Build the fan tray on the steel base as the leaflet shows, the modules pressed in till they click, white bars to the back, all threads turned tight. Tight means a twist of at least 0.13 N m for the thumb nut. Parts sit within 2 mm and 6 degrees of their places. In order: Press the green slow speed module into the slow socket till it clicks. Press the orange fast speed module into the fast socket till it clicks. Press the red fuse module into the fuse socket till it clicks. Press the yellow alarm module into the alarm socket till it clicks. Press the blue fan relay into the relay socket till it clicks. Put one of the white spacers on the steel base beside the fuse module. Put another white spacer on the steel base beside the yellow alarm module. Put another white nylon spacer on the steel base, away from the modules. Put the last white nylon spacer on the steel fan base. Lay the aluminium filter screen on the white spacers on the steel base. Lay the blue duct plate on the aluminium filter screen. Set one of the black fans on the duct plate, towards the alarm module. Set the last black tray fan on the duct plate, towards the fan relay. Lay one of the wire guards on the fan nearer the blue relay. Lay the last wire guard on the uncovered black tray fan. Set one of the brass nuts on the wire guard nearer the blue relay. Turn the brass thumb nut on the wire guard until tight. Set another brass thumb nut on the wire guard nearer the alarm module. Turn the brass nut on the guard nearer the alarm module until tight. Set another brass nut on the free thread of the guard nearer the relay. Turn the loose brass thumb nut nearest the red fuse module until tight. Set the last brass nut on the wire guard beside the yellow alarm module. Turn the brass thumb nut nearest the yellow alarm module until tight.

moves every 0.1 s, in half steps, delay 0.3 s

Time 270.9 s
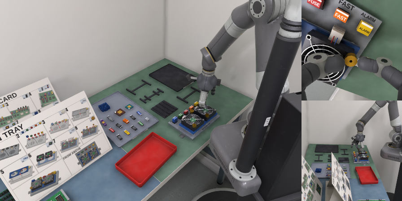C539 R564704496499600500536500593017t500478657i530595676m500519660r470599675e589560435

R465410512i500511491r500509492
R468414512498500499500i500507494r500505495
R475426510
R483444508r500505496
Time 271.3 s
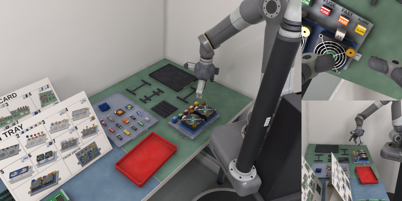C539 R559686498499600501536500593048t500463659i530617663m500535662r470619662e595558427

R489462506i500501499r500508493
R492480503r500505496
R497494501r500503497
hold
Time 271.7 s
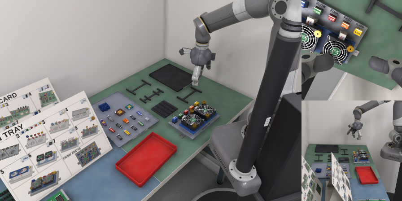C539 R554671500500600500537500593050t500462659i530624657m500535662r470619662e598557423

hold
hold
hold
hold
